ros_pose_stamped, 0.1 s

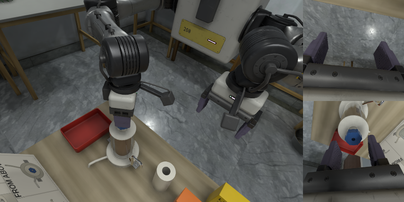R 572 70 228, 0 0 -100, 78 62 0, 54. L 438 265 278, 0 0 -100, 0 -100 0, 94. Camera 761 279 581, -57 -39 -72, -66 74 12
right_pose: {position: {x: 0.5722, y: 0.0699, z: 0.2281}, orientation: {x: -0.435, y: -0.900, z: 0.000, w: 0.001}}
right_gripper: {position: 0.0540}
left_pose: {position: {x: 0.4379, y: 0.2650, z: 0.2783}, orientation: {x: 1.000, y: 0.000, z: 0.000, w: 0.000}}
left_gripper: {position: 0.0940}

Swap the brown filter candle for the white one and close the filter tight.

right_pose: {position: {x: 0.5742, y: 0.0659, z: 0.2161}, orientation: {x: -0.375, y: -0.927, z: 0.000, w: 0.001}}
